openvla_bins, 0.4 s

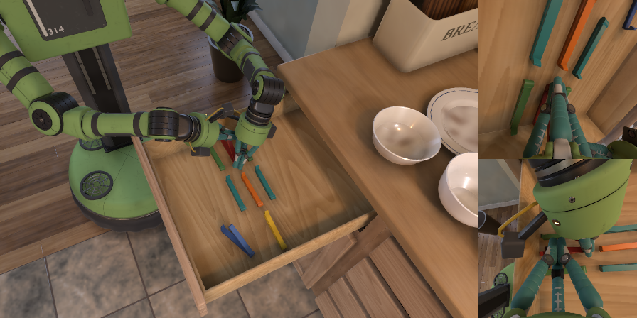R -20 -63 944, 63 5 78, 67 46 -57, 2. L -1 14 963, -31 78 54, -9 55 -83, 2. Camera 843, 5 -53 -85

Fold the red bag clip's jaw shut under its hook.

122 136 153 128 128 128 0 128 128 127 128 128 128 0
